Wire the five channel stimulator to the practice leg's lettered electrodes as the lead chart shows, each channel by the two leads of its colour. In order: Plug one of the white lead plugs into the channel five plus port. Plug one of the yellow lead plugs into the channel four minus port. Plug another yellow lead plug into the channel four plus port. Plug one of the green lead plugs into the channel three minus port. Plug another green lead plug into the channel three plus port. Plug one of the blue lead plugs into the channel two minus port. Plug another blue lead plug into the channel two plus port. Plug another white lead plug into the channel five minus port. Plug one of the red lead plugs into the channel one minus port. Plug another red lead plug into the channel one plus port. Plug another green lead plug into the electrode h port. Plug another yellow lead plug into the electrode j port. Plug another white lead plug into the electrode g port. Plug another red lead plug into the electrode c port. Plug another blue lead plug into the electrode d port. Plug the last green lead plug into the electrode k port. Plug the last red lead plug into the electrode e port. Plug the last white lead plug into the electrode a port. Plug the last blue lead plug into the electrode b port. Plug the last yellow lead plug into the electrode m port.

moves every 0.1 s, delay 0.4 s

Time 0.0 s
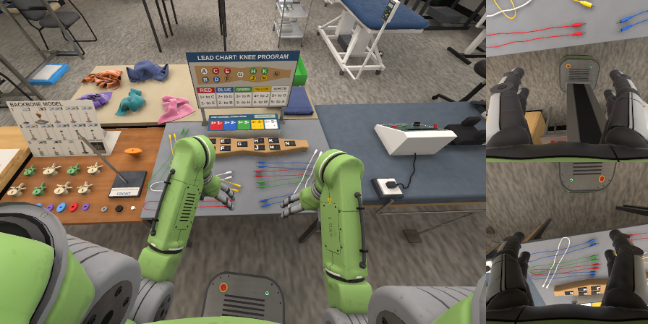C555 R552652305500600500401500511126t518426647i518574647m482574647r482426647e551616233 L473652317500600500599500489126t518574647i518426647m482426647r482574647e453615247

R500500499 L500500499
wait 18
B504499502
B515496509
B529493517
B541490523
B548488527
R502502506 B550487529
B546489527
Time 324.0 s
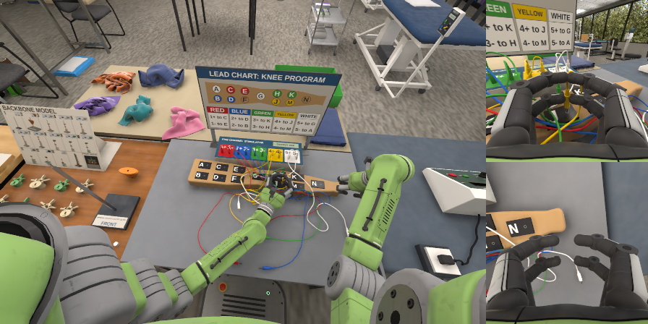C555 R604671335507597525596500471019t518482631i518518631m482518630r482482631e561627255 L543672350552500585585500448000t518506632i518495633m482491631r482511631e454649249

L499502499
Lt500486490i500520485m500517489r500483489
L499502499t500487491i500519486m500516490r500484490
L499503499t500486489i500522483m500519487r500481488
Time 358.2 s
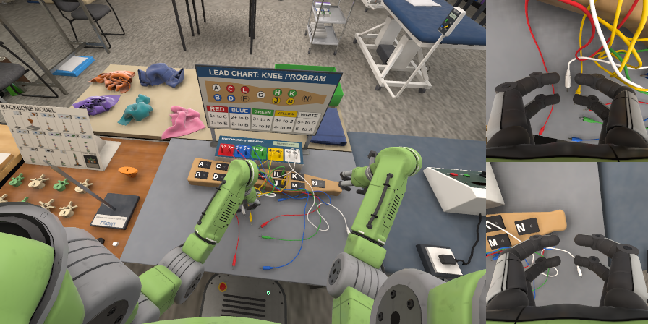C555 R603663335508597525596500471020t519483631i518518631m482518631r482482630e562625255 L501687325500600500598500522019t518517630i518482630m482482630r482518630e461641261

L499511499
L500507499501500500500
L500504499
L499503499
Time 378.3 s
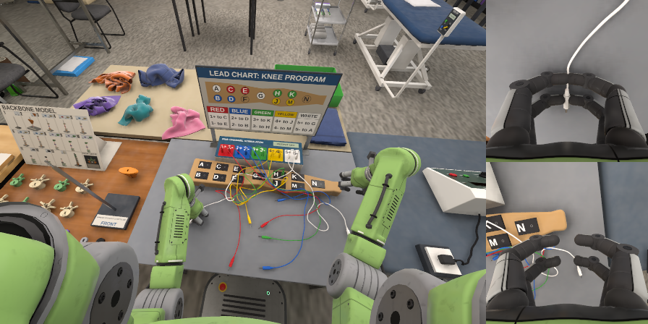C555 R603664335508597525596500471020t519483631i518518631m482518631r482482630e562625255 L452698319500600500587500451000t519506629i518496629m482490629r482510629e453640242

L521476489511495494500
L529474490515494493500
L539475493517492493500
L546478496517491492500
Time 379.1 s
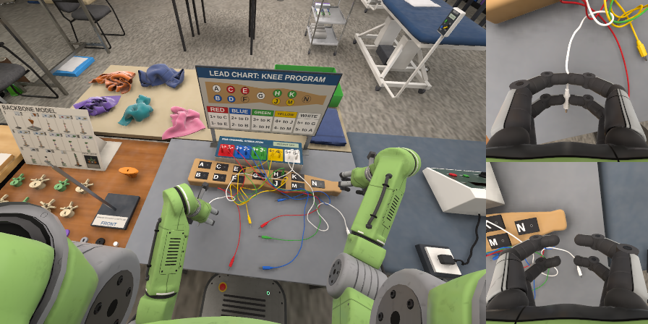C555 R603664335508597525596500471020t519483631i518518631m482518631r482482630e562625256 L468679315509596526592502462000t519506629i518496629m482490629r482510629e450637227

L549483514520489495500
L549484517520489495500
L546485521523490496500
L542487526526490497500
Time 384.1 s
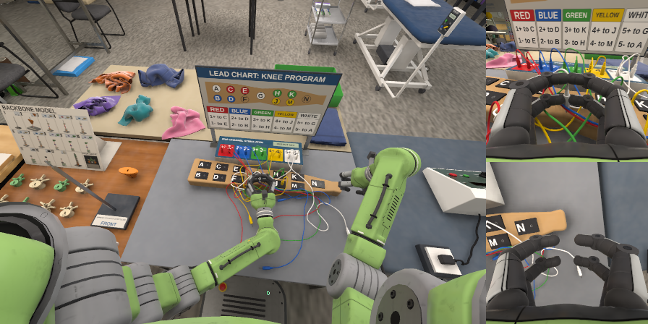C555 R603664335508597525596500471020t519483631i518518631m482518631r482482630e561625255 L518672352494500600600500506000t519506629i518495630m482490629r482510629e458648252

L506492516
L506491519
L507493521
L506497520
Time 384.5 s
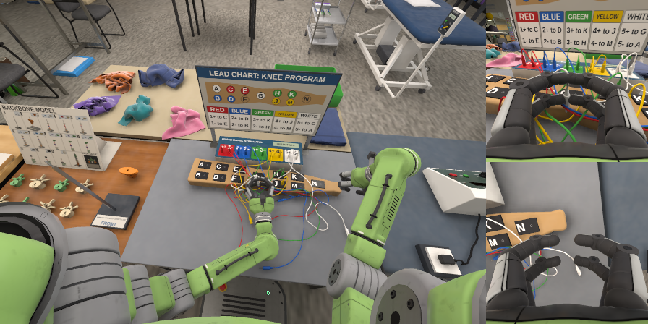C555 R603664335508597525596500471020t519483631i518518631m482518631r482482630e562625255 L517672349494500600600500506000t519506629i518496630m482490629r482510629e456648250

L504501515
L503504509
hold
hold
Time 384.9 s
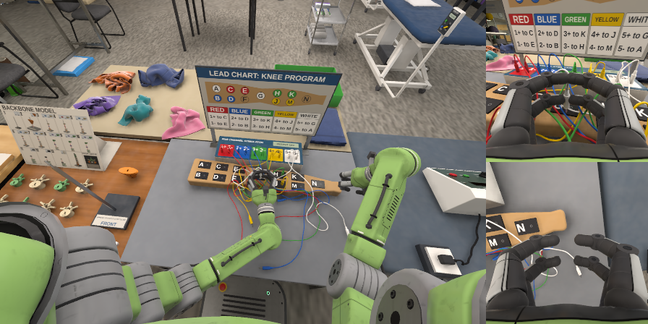C555 R603664335508597525596500471020t519483631i518518631m482518631r482482630e561625255 L519669356494500600600500506000t519506629i518495630m482490629r482510629e461647254

hold
hold
hold
hold
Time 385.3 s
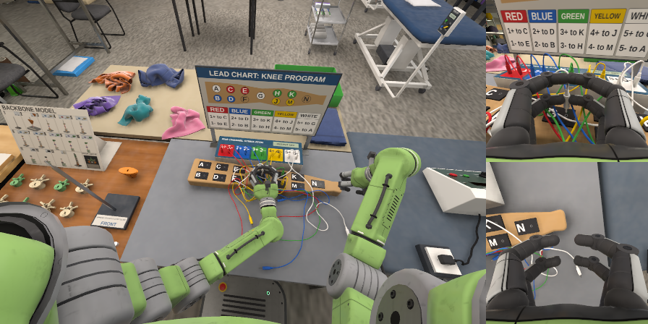C555 R603664335508597525596500471020t519483631i518518631m482518631r482482630e561625255 L521670361494500600600500506000t519506629i518495630m482490629r482510629e464647257

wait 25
L499501500
L499503499
L499503499
L499503499
L499503499
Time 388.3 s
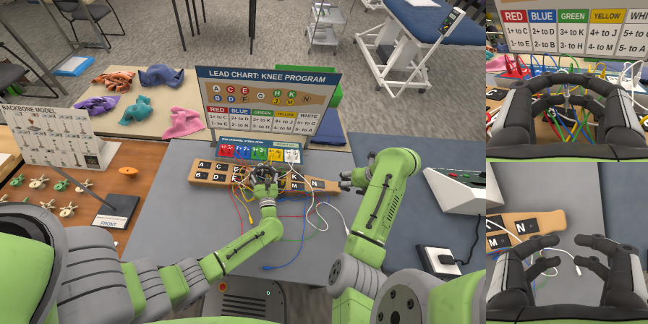C555 R603664335508597525596500471020t519483631i518518631m482518631r482482630e561625255 L521670361494500600600500506000t519506629i518495630m482490629r482510629e464647256

L499502499
L499501499
L499501500
L499501500
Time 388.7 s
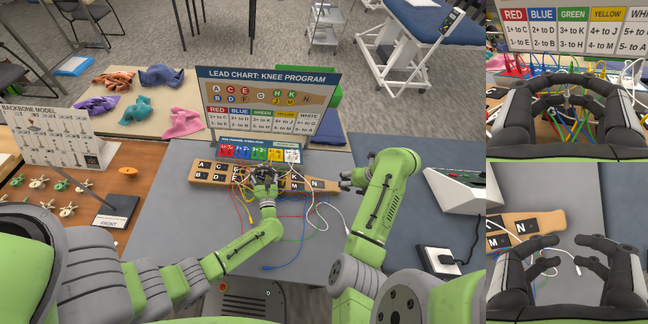C555 R603664335508597525596500471020t519483631i518518631m482518631r482482630e561625255 L521671361494500600600500506000t519506629i518495630m482490629r482510629e465647257

L499501499
L499501499
L499502499
L499502499
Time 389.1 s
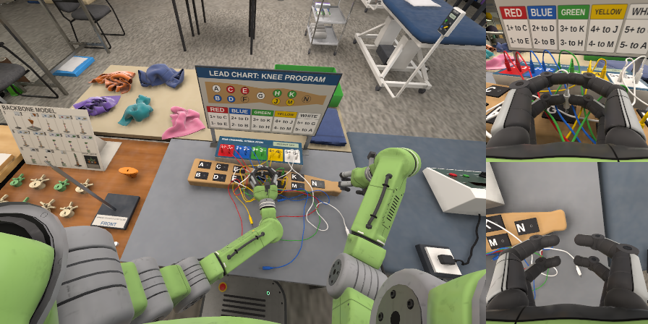C555 R603664335508597525596500471020t519483631i518518631m482518631r482482630e561625255 L521673361494500600600500506000t519506629i518495630m482490629r482510629e465647257

L499502499
L499503499
L499503499
L499503499
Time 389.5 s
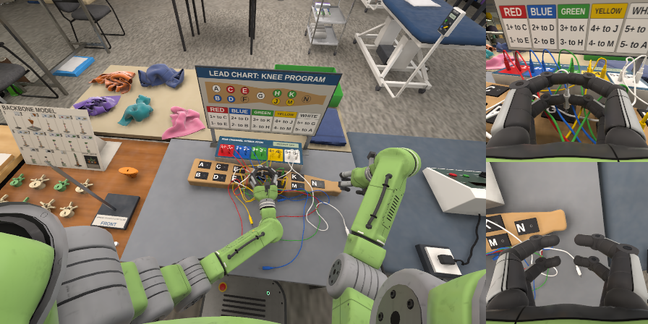C555 R603664335508597525596500471020t519483631i518518631m482518631r482482630e561625255 L521673361494500600600500506000t519506629i518495630m482490629r482510629e465647257

hold
hold
hold
hold
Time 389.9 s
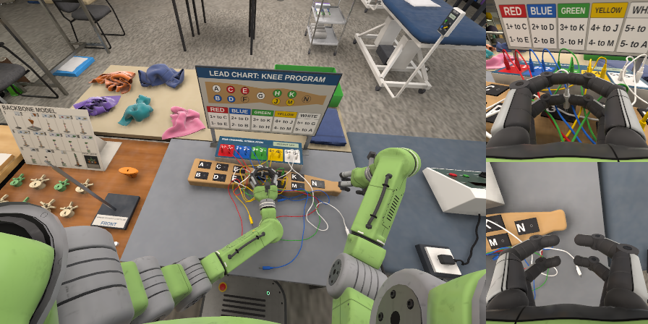C555 R603664335508597525596500471020t519483631i518518631m482518631r482482630e561625255 L521674361494500600600500506000t519506629i518495630m482490629r482510629e466647258

hold
L498505498
L498509498
L498511497
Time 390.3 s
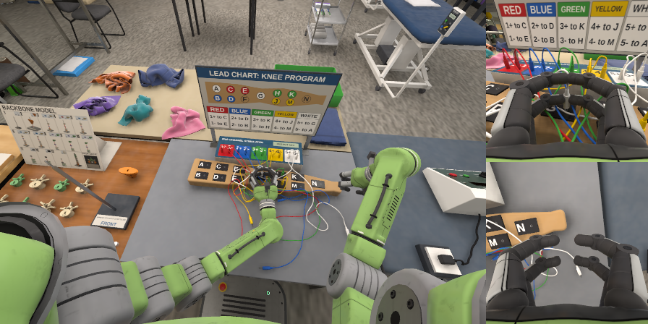C555 R603664335508597525596500471020t519483631i518518631m482518631r482482630e561625255 L521674361494500600600500506000t519506629i518495630m482490629r482510629e466647257

L497513497
L497513497
L497511498
Li500527478m500526480
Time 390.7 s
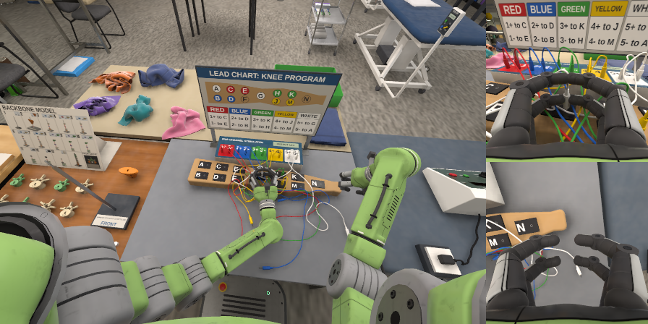C555 R603664335508597525596500471020t519483631i518518631m482518631r482482630e561625256 L521675362494500600600500506000t519506629i518495630m482490629r482510629e466647258

hold
L497506499
L498501500t500482486
L498499500
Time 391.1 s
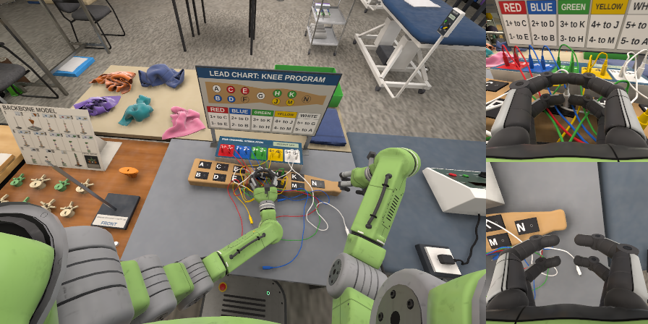C555 R603664335508597525596500471020t519483631i518518631m482518631r482482630e562625256 L521676362494499600600499506000t519506629i518495630m482490629r482510629e467647259

L499498500
hold
L499498499
hold
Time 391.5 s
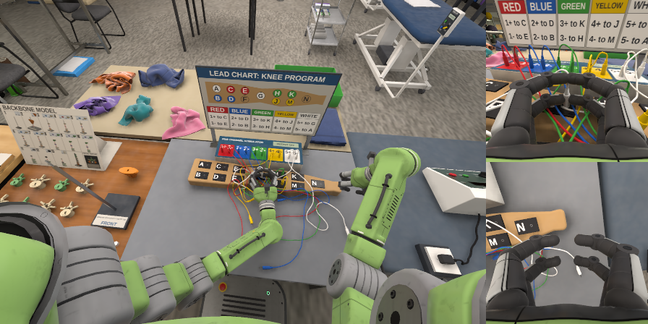C555 R603664335508597525596500471020t519483631i518518631m482518631r482482630e561625256 L521676362494500600600500506000t519506630i518495630m482490629r482510629e466647258

hold
Lt500484488i500524480m500523482r500477482
L498499499t500495495i500511491m500512492r500488492
Lt500507500i500494499m500498499r500502499
Lt500511501i500487501m500492501r500508501
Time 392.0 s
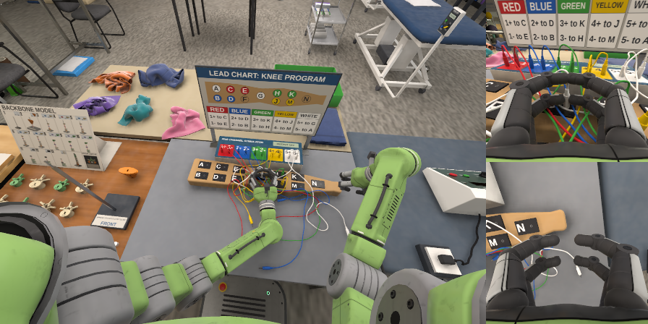C555 R603664335508597525596500471020t519483631i518518631m482518631r482482630e561625255 L521676361494500600600500506000t519506630i518495630m482490629r482510629e466647257

Lt499512502i500486501m500491502r500508502
L499500499t500507501i500491501m500492502r500507502
L499500496t500502500i500497500m500497501r500503501
L500500492t500499500m500499500r500500499
L500497485r500499500
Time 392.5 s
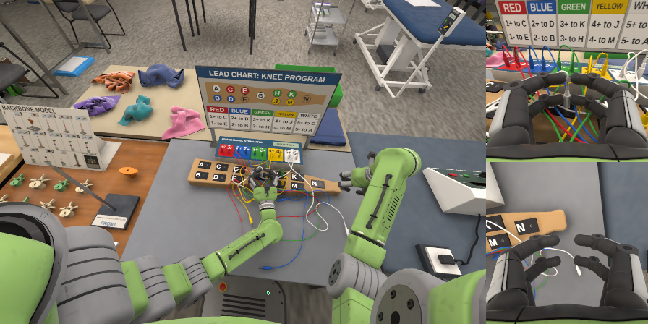C555 R603664335508597525596500471020t519483631i518518631m482518631r482482630e561625255 L521675361494500600600500506011t519514630i518488630m482486629r482514630e466647258

L501494479m500501500
L501492472r500499500
L501491467
L501490463
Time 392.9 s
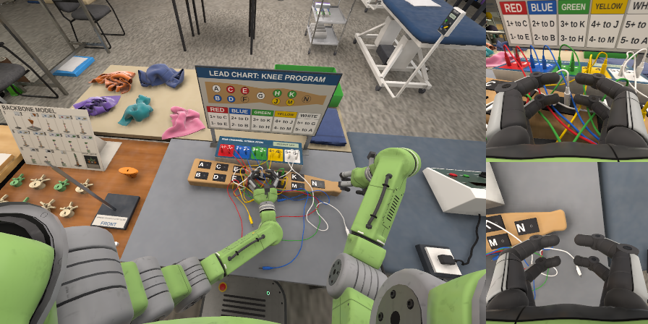C555 R603664335508597525596500471020t519483631i518518631m482518631r482482630e561625255 L521676359494500600600500506020t519518631i518482630m482481631r482518631e465647257

L503489465
L513484477500500500500
L524481490497500500500
L531483494488501501500
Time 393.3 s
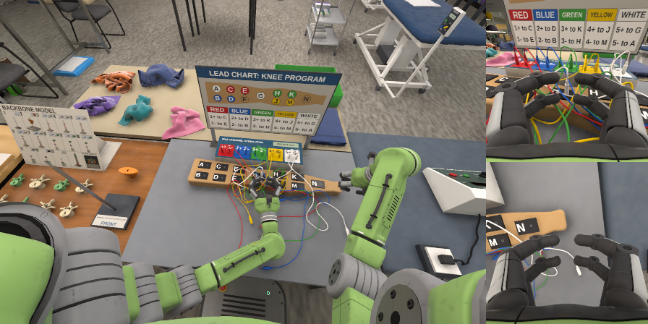C555 R603664335508597525596500471020t519483631i518518631m482518631r482482630e561625255 L522673347494501600600500506020t518518631i518482630m482482631r482518631e460648253

L531489490477502501500
L525494484470503501500
L517498480467504502500
L510501478466504502500
